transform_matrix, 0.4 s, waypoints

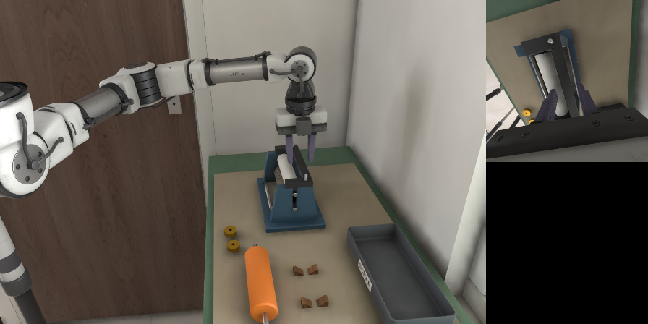R 805 142 144, 2 0 -100, 97 -23 2, 38. Base. Camera 463 -614 583, 22 85 -48, 96 -28 -5
matrix: 0.226 0.974 0.017 0.805 0.974 -0.226 0.004 0.142 0.008 0.016 -1.000 0.144; gripper: 0.038
base: 0.000 0.000 0.000

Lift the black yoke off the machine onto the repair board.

matrix: 0.226 0.974 0.018 0.805 0.974 -0.226 0.004 0.143 0.008 0.017 -1.000 0.134; gripper: 0.000
